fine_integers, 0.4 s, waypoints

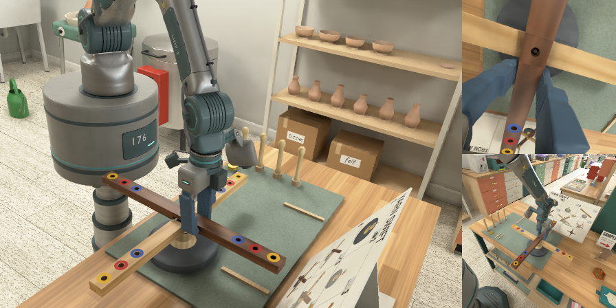R 566 -235 101, 0 0 -100, 1 100 0, 31. Base. Camera 964 -811 654, -45 75 -48, 84 54 8
56555,-23549,10125,-185,-31405,-2,3117,0,0,0

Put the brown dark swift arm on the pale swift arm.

56589,-23543,9587,-180,-31383,11,2031,2,-6,0
